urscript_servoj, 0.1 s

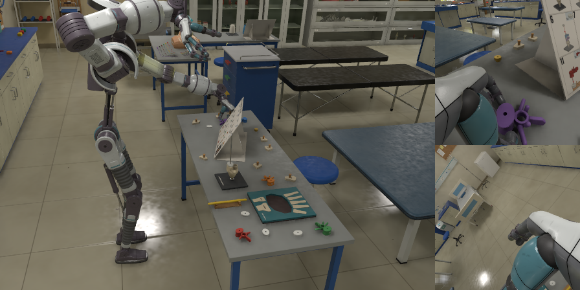R joints 39 126 -2 128 -103 94 7, 427 -595 817, 85 -39 -35, -51 -74 -43, 119, tips 21 -14 152, 30 130 154, 6 130 155. L joints 55 37 -49 39 109 -64 -51, 745 383 9, -27 -39 -88, -82 57 0, 33, tips 23 -21 139, 23 -95 140, 9 -55 93. Torso joints 561. Base. Camera 114 -2210 1210, 19 87 -46, 98 -20 3
servoj([0.6844, 2.1999, -0.0416, 2.2339, -1.8038, 1.6435, 0.1210]) # right
rq_move(0) # right
set_thumb([0.021, -0.014, 0.152]) # right
set_index([0.030, 0.130, 0.154]) # right
set_middle([0.006, 0.130, 0.155]) # right
servoj([0.9599, 0.6494, -0.8639, 0.6772, 1.9111, -1.1213, -0.8880]) # left
rq_move(183) # left
set_thumb([0.023, -0.021, 0.139]) # left
set_index([0.023, -0.095, 0.140]) # left
set_middle([0.009, -0.055, 0.093]) # left
set_torso([0.561])
set_base([0.000, 0.000, 0.0000])

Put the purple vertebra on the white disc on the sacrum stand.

rq_move(198) # left
set_thumb([0.024, -0.026, 0.134]) # left
set_index([0.025, -0.091, 0.135]) # left
set_middle([0.009, -0.055, 0.092]) # left
